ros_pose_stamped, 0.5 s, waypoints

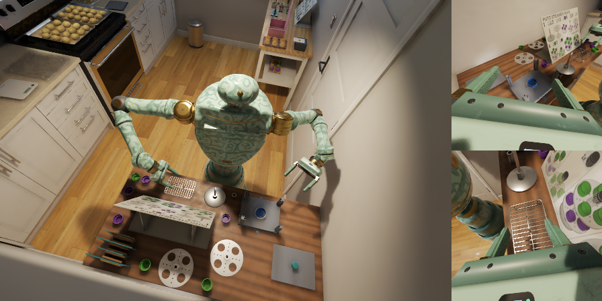R 300 -282 101, 9 69 -72, 99 -13 0, 72. L 312 336 259, 66 -66 -34, -75 -61 -27, 110. Base. Camera 786 -34 1164, -56 2 -83, -8 99 7
right_pose: {position: {x: 0.3004, y: -0.2820, z: 0.1007}, orientation: {x: -0.698, y: -0.610, z: -0.283, w: 0.247}}
right_gripper: {position: 0.0724}
left_pose: {position: {x: 0.3119, y: 0.3359, z: 0.2594}, orientation: {x: 0.705, y: -0.419, z: 0.555, w: 0.141}}
left_gripper: {position: 0.1100}
base: {forward: 0.0000, left: 0.0000, turn_left: 0.000}

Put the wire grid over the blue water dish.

right_pose: {position: {x: 0.3040, y: -0.2599, z: 0.0483}, orientation: {x: -0.697, y: -0.609, z: -0.284, w: 0.251}}
right_gripper: {position: 0.0277}
left_pose: {position: {x: 0.3120, y: 0.3358, z: 0.2593}, orientation: {x: 0.705, y: -0.419, z: 0.555, w: 0.141}}
base: {forward: 0.0002, left: 0.0002, turn_left: 0.000}
